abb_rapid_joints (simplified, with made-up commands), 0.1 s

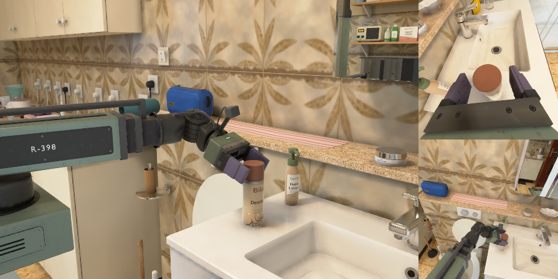R joints 14 17 24 -62 -68 78, 512 -264 1021, 18 -88 -44, -98 -20 0, 76. Torso joints 631. Base. Camera -111 -835 1287, 64 73 -23, 75 -66 -1
MoveAbsJ [13.5,17.1,24.4,-61.7,-67.5,78.3], v10, fine, tool0;
g_MoveTo 75.9;
Set_torso [631.1];
Set_base [0.0,0.0,0.0];

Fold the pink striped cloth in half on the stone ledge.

MoveAbsJ [13.7,17.4,24.6,-60.8,-67.6,77.9], v200, fine, tool0;
Set_torso [658.9];
